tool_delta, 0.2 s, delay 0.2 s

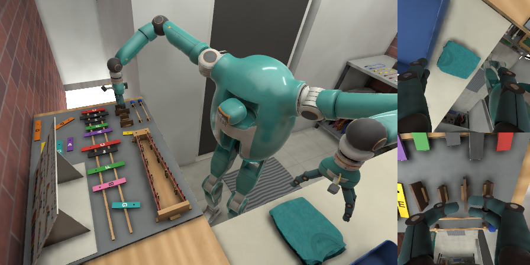R -368 751 1069, 0 100 -1, -43 1 90, 15, tips 0 -17 130, 12 15 131, -12 15 131. L 380 534 376, 0 100 0, -77 0 63, 126, tips 0 75 145, 12 -74 147, -12 -74 147. Base. Camera 1646, 5 65 76, 100 -8 0

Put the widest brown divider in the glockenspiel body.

R501499511500500500499t500500500i500500501m500500501 L500500500 B500500500
